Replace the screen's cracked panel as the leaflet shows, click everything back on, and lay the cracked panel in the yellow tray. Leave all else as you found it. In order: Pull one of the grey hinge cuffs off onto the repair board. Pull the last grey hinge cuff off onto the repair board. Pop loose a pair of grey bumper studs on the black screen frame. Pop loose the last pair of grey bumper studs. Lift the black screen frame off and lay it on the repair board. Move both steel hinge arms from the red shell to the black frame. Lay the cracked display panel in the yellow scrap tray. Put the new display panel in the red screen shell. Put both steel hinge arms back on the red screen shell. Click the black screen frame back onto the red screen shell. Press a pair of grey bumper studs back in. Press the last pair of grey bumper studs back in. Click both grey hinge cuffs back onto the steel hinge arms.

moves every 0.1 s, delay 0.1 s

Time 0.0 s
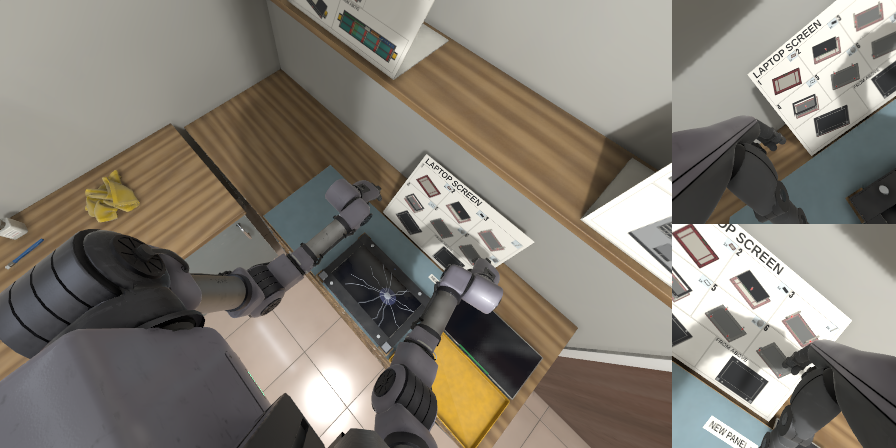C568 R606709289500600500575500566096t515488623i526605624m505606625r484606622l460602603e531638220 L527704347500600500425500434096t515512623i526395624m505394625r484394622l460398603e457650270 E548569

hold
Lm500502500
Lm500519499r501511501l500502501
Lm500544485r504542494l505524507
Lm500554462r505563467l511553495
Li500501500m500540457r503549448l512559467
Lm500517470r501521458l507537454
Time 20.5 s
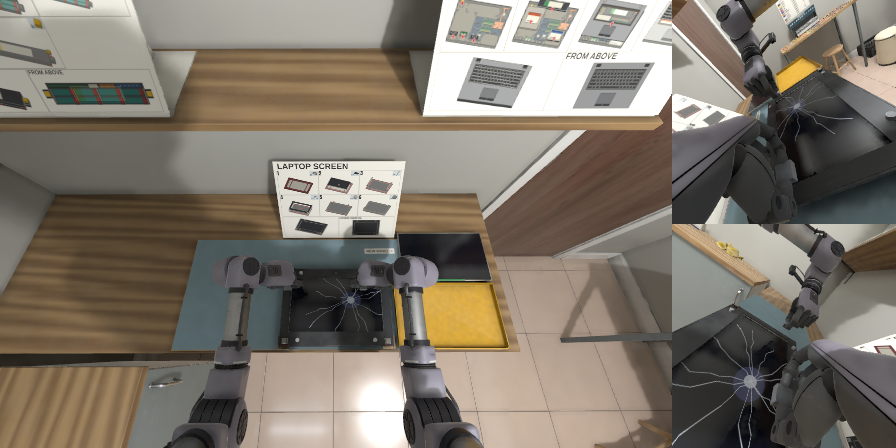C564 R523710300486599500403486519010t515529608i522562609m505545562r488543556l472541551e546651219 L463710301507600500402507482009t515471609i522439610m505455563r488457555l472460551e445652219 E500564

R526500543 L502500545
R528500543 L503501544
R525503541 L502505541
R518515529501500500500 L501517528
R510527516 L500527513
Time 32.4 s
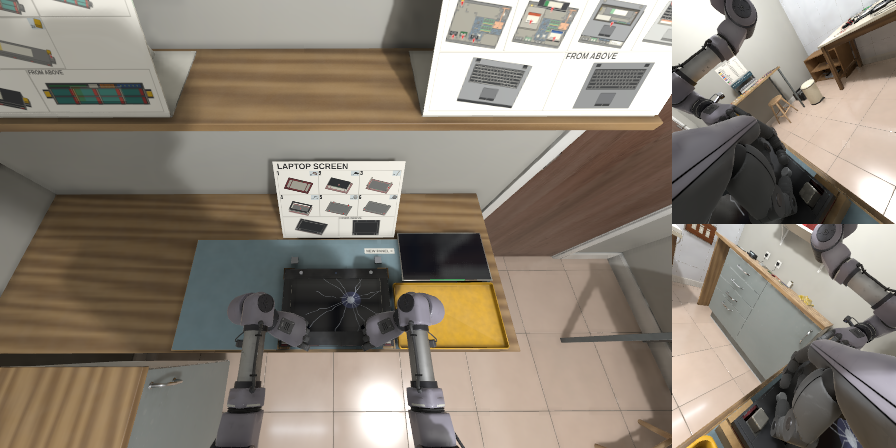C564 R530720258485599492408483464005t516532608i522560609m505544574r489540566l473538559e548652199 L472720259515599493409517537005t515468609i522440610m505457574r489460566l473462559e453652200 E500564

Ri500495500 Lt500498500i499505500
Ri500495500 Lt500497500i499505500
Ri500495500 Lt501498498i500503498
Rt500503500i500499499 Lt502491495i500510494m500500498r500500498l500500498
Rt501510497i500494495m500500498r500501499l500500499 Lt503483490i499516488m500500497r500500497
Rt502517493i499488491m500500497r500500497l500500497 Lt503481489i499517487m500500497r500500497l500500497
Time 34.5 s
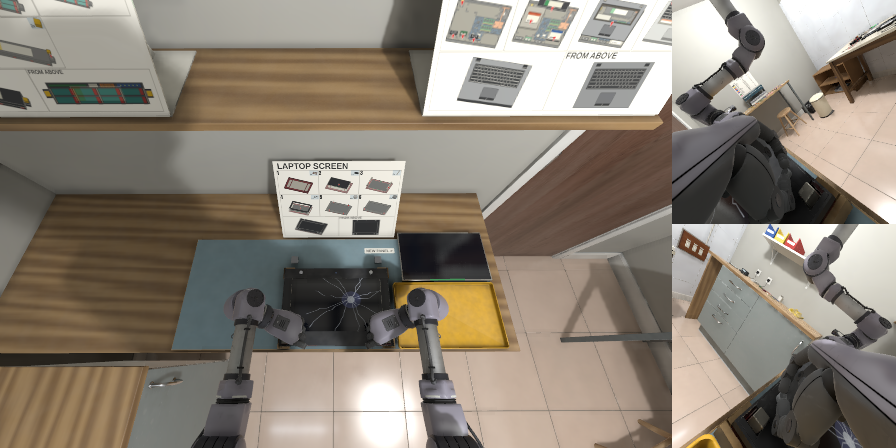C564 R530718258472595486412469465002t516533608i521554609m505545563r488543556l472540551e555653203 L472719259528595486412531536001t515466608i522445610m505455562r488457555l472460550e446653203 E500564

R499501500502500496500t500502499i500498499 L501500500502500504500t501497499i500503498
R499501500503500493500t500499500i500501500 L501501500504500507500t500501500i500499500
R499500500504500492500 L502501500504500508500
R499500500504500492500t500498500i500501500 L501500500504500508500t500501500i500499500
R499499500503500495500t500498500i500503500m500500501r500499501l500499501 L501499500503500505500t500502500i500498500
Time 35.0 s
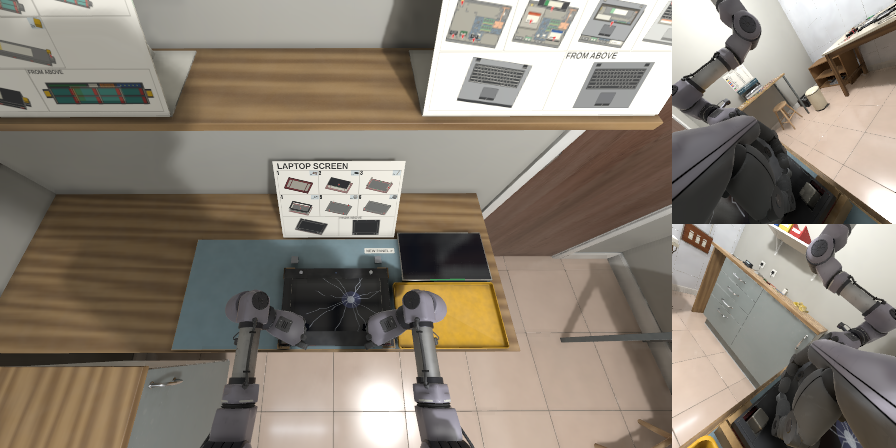C564 R530719258480597490409477464003t515532608i522555609m505545563r488543555l472540551e551653201 L472719259520597490410522537002t515466609i522444610m505455562r488457555l472460550e450653201 E500564

R500498499t500495500i501508500m500499505r500498504l500499504 L500498499t500504500i500496500
R500495500t500493500i501511500m500498507r500499505l501498505 L500495500t500506500i501492500m500501503r500501503l500501503
R500492501t500491501i501511500m500499507r500499505l500498505 L500492501t500508500i501490500m500501506r500503506l501502505
R500487502500501500500t500490501i501511500m500500506r500499505l500499504 L499487502t500510501i501489500r500502508l501502506
R501484504500503500500t500489502i501511500m500501504r500499505l500500503 L498484504499498501500t501511501i501490499m500500506r500501506l500501505
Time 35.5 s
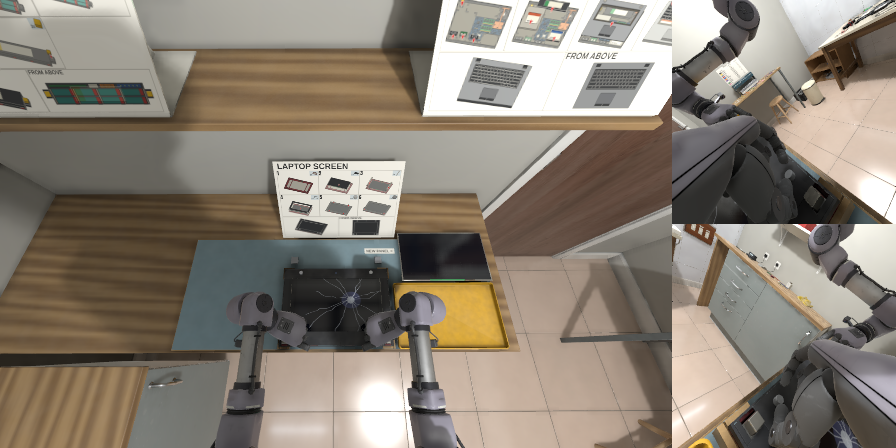C564 R530717258484598492408482464015t515524608i523566609m505543569r488542560l473538556e548652199 L472717259516598493409517537012t515473609i522436610m505456565r488459558l473461553e453652199 E500564

R503486510499508499500t500489507i501511504r500499504l500500502 L497486509499491501500t501511503i501490500m500500506r500500504l500501504
R505492515499514499500t500491509i501510508m500500501 L496492514499485501500t500511507i501490505r500500503
R506496518499518499500t500495505m500500501l500500501 L494496518499482501500t500508507i501491507m500500503
R507499518499519499500 L493499519499482501500t500504504l500500501
R507500518499519499500t500500499 L493500519499481501500t500501500
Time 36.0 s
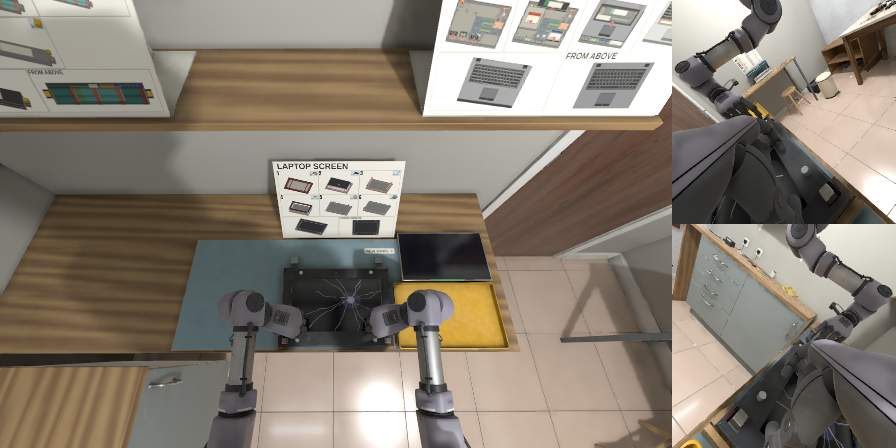C564 R532711264485599494403484481039t515509617i524583617m505544574r489540566l473538559e552652198 L470711264515599494403516520037t515490615i524419615m505456574r489460566l473463559e449652198 E500564

R506501519499519498500 L493501519499481502500
R506501519499518498500 L494501518499481502500
R507500519499518499500 L494501518499482501500
R507500519499518499500 L494500519500482501500
R506501518499518498500 L494500519500482502500
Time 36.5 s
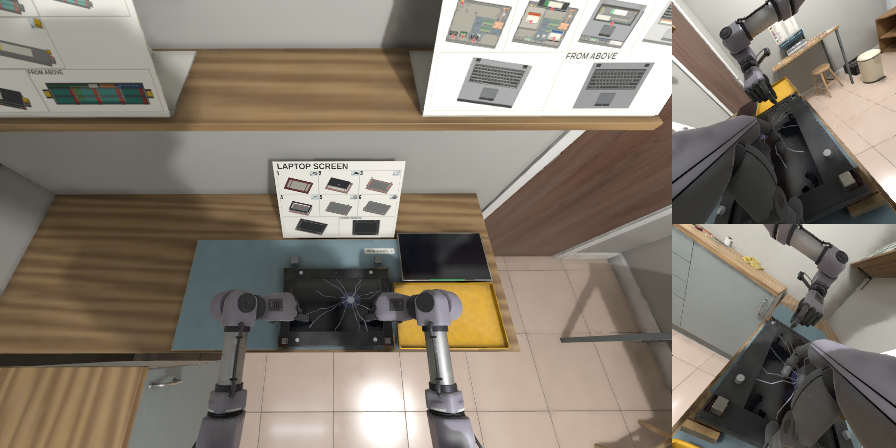C564 R535711274486599496402486515039t515509616i524583617m505544574r489540566l473538559e557653198 L467712274514599496402513486039t515491616i524417617m505456574r489460566l473463560e444652198 E500564

R506501518500518498500 L494500518499481502500
R506500519500519498500 L494501519499481502500
R506500519500519498500 L494501518500482502500
R506501519499519498500 L494501519500482502500
R506501518499518499500 L494500518499482501500
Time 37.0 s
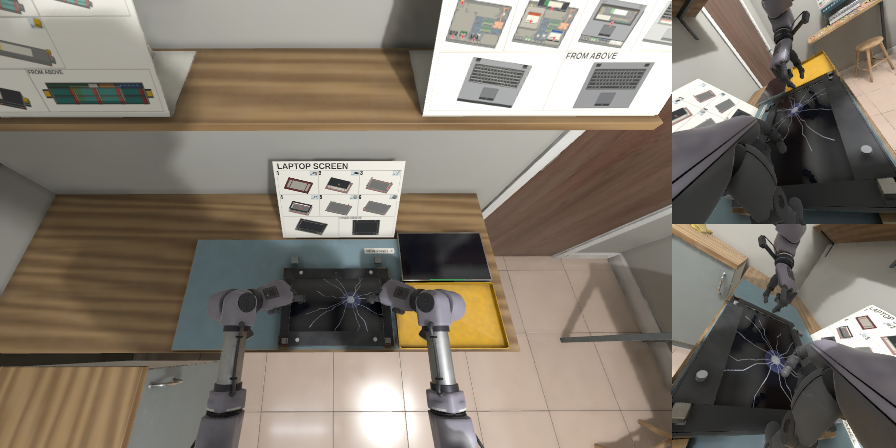C564 R539712284488599499412490547039t515509616i524583617m505544574r489540566l473538559e557652198 L464712284512599499412510454039t515491616i524417617m505456574r489460566l473463560e444652198 E500564

R505500516500515499500 L495500516499484501500
R503500510500509499500 L497500510500490501500
R501500503500504499500
R500500500
hold
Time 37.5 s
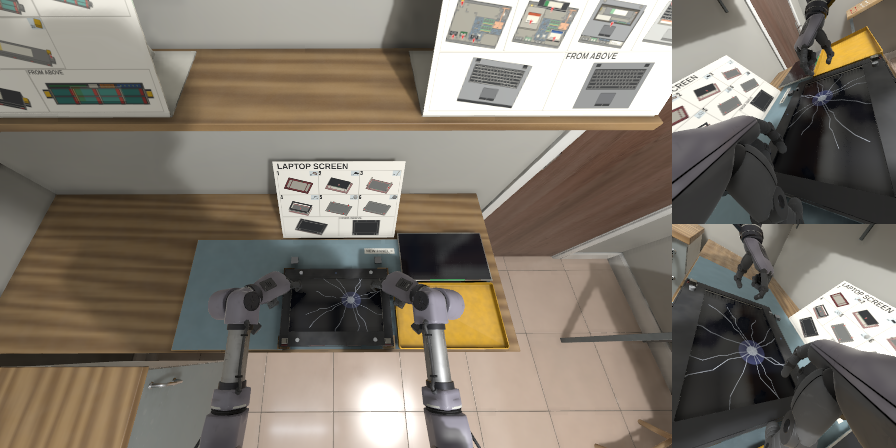C564 R541712291489599500424492565039t515509616i524583617m505544574r489540566l473538559e555653199 L461712291511599500424508436039t515491616i524417617m505456574r489460566l473463560e446653199 E500564

R500502500 L500502500
R500509500 L500509500
R500516500 L500516501
R500516500 L500516501
R500511500 L500511501
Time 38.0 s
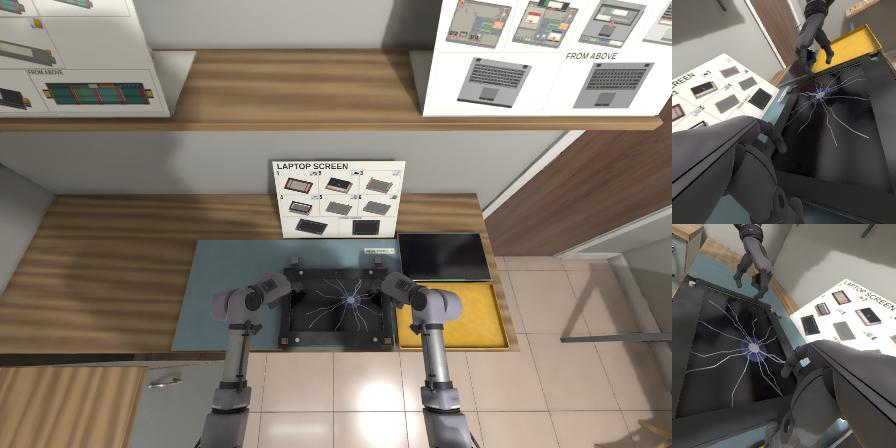C564 R541715291489599500424492565039t515509616i524583617m505544574r489540566l473538559e555653199 L461715291511599500424508436039t515491616i524417617m505456574r489460566l473463560e446653200 E500564

R500505500 L500505500
hold
R497500500 L503500500
R494500500 L506500500
R493500500 L507500500
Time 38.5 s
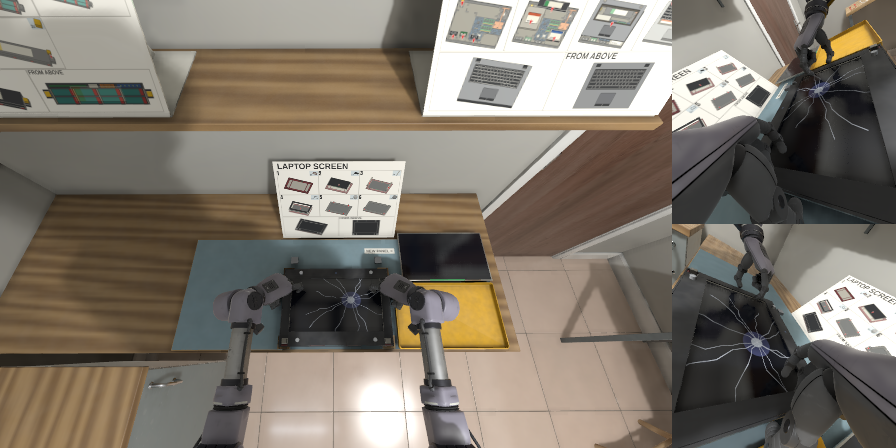C564 R540718291489599500424492565039t515509616i524583617m505544574r489540566l473538559e555653200 L462718291511599500424508436039t515491616i524417617m505456574r489460566l473463560e447653201 E500564

R493500500 L507500500
Rt501501500 L505500499500501500500t501498500
R496501500500500500500 L503501500500500501500
R496502500500501496500t503504499 L503502500500500504500t503496500
R496503500500501491500 L504502500500500508500
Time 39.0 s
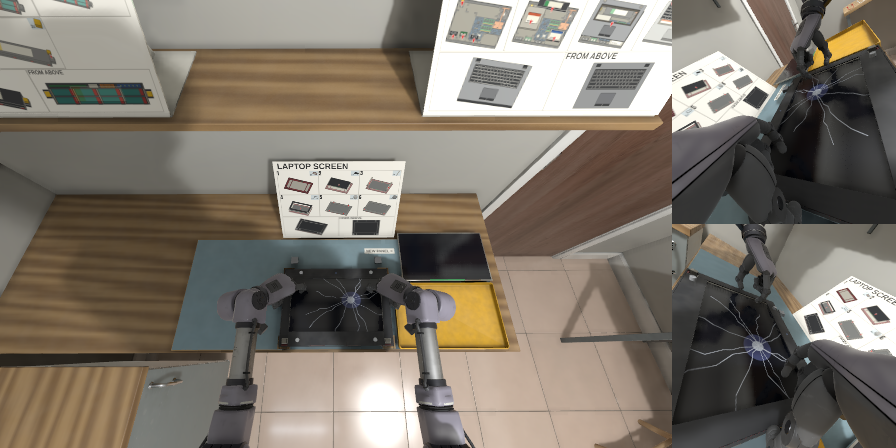C564 R538718291490600500424493564042t513507616i524583617m505544574r489540566l473538559e552653200 L464718291509600500423507437041t513493616i524417617m505456574r489460566l473463560e449653201 E500564

R495503500500500489500t504505499 L505503500500499511500t504496499
R495503500500500490500 L505503500500499511500t504496499
R495502500500501494500 L504502500500500507500t505495499
R496501500500501497500t505505498
Rt505506498 Lt505494498
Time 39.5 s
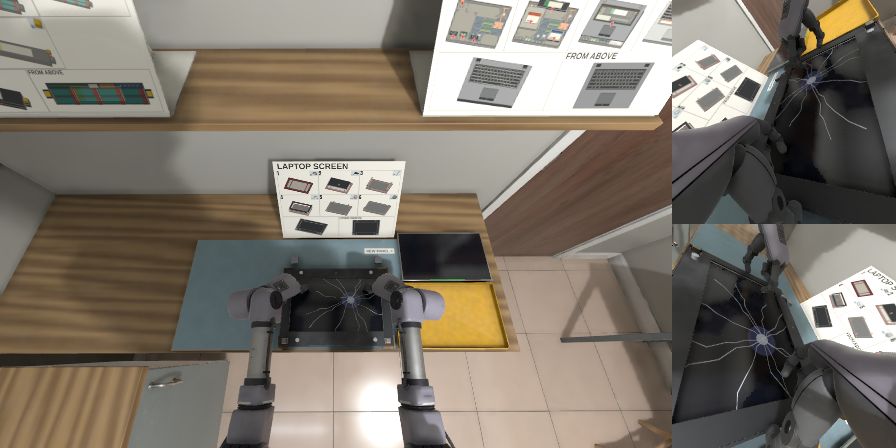C564 R538719291506600500424505564041t513508617i524583617m505544574r489540566l473538559e543652201 L464719291493600500423495437040t513492617i524418616m505456574r489460566l473463560e459652201 E500564

R497500500t506506497 L503500500500499500500t505494498
Rt506507497 Li500499501
R497499500 L503499500t506493497
hold
Rt507507496
Rt507508496
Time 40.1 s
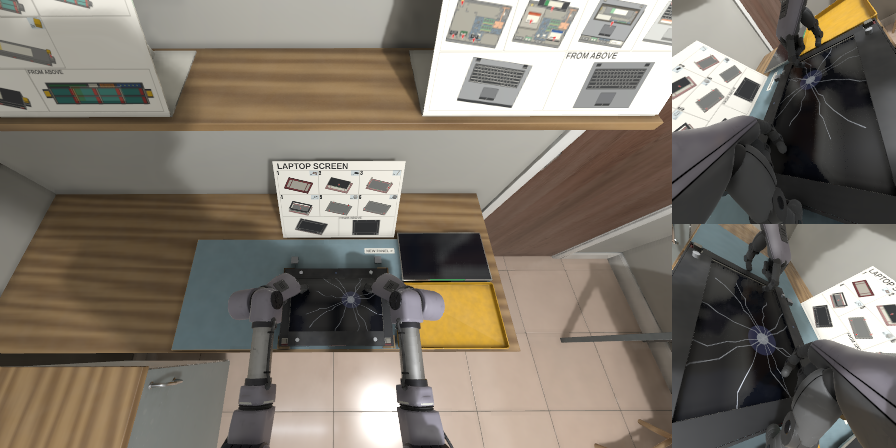C564 R538719291507600500423505564041t513508617i524583617m505544574r489540566l473538559e543652200 L464719291493600501422495437040t514492617i524417617m505456574r489460566l473463560e459652201 E500564

Lt507493497
hold
Rt507507497
R495500500500501502500 L504500500500499498500t507492496i500501500
R496498500500501506500t507508497 L503498500500498494500
R497497501500501510500 L502497501500498490500
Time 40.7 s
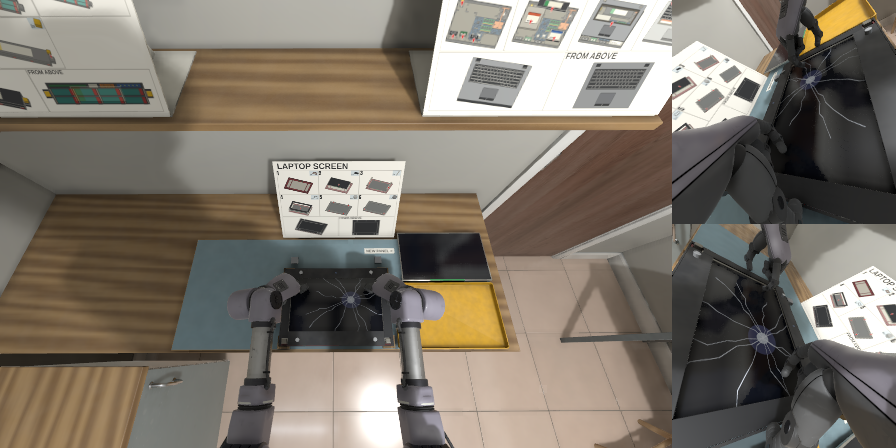C564 R539719291507600500423505564040t514509616i524583617m505544574r489540566l473538559e543652200 L463719291493600501422495438039t514491616i524417617m505456574r489460566l473463560e458652201 E500564

R497495500500502513500t508508497 L503495500499499487500t508493496
R497494499500502513500 L503494499499499487500
R497494500499502509500 L503493500500498491500t508493497
R496494500 L504494500
R496492501 L504493501
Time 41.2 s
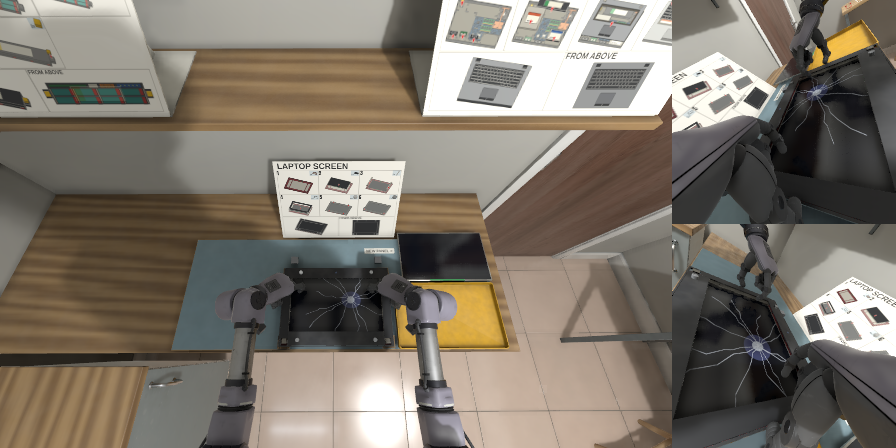C564 R539716291491600500423493564039t515509616i524583617m505544574r489540566l473538559e552653200 L463716291509600500422507437038t515490615i524417617m505456574r489460566l473463560e449653201 E500564

R496491500500501502500 L504492500
R497491500t508508497 L503491500
R497492500 L503491500
R496495500 Lt507493498
L504497500
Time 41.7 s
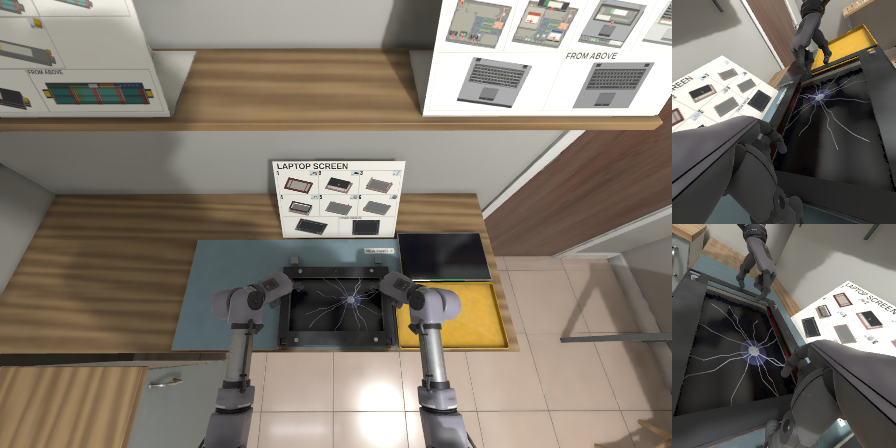C564 R539712291490600500423493564038t516511615i524583617m505544574r489540566l473538559e553653199 L463712291509600500423507437038t516490615i524417617m505456574r489460566l473463560e448653200 E500564

R496499500
hold
Rt506506498 Lt506493499
hold
hold
Rt505506499 Lt505493499
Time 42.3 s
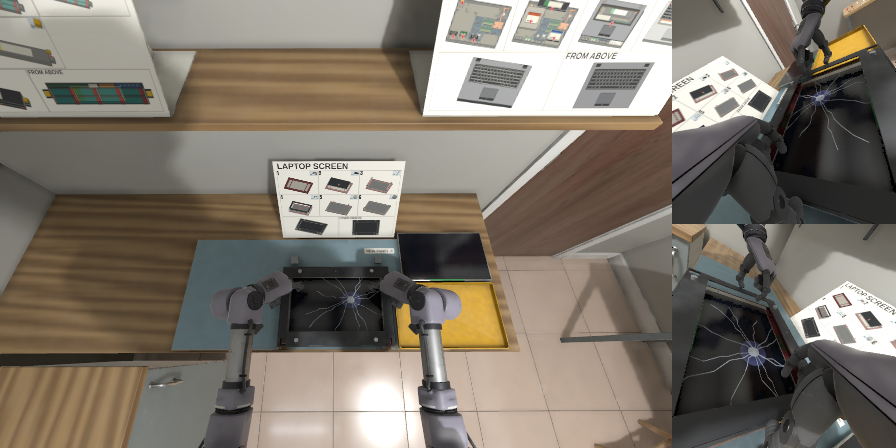C564 R539712291490600500423493564038t516511615i524583617m505544574r489540566l473538559e553653199 L463712291509600500423507437039t516490615i524417617m505456574r489460566l473463560e448653200 E500564

hold
hold
Rt505506499
hold
Lt505492498 B500502500
